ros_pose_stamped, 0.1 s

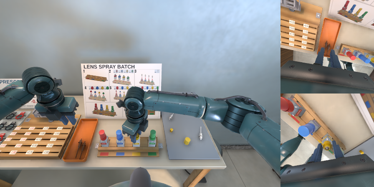R 399 17 888, -2 0 -100, 87 -49 -1, 33. L 417 279 963, 11 1 -99, 2 -100 -1, 20. Base. Head 0 40. Camera 114 0 1362, 76 0 -64, 0 -100 0
right_pose: {position: {x: 0.3993, y: 0.0172, z: 0.8883}, orientation: {x: -0.863, y: -0.506, z: 0.007, w: 0.004}}
right_gripper: {position: 0.0333}
left_pose: {position: {x: 0.4175, y: 0.2790, z: 0.9627}, orientation: {x: -0.998, y: -0.010, z: -0.054, w: 0.004}}
left_gripper: {position: 0.0203}
base: {forward: 0.0000, left: 0.0000, turn_left: 0.000}
head: {pan: 0.001, tilt: 0.700}

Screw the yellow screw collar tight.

right_pose: {position: {x: 0.3994, y: 0.0171, z: 0.8884}, orientation: {x: -0.730, y: -0.683, z: 0.006, w: 0.006}}
left_pose: {position: {x: 0.4175, y: 0.2792, z: 0.9623}, orientation: {x: -0.998, y: -0.010, z: -0.055, w: 0.004}}
base: {forward: -0.0002, left: -0.0002, turn_left: 0.000}
head: {pan: -0.001, tilt: 0.700}
